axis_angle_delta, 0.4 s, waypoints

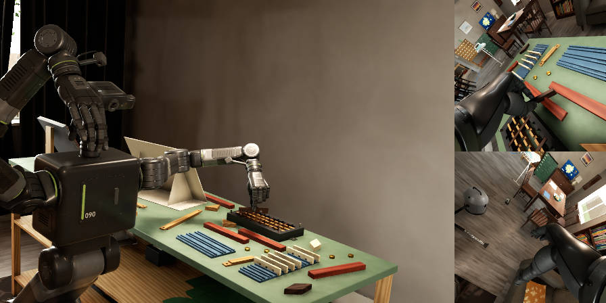R 420 -272 1363, 0 0 -100, 100 0 0, 96, tips 15 -12 123, 21 106 124, 4 106 125, -13 107 122, -28 104 102. L 155 650 982, 6 -4 -100, -86 51 -8, 0, tips 15 -38 125, 16 -56 126, 6 -44 71, -10 -41 63, -21 -40 57. Base. Camera 1371 -877 1572, -66 73 -19, 73 68 7

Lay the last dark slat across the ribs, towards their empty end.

right position: 0.0 0.0 0.0; thumb: 0.0 0.0 0.0
left position: -10.5 12.3 -1.3; rotation: 0.00 0.01 1.00 26.6; thumb: 0.0 -0.4 -0.1; index: 0.0 0.3 -0.1; middle: 0.0 0.0 0.0; ring: 0.0 0.0 0.0; little: 0.0 0.1 0.0
base: 0.0 0.0 0.0
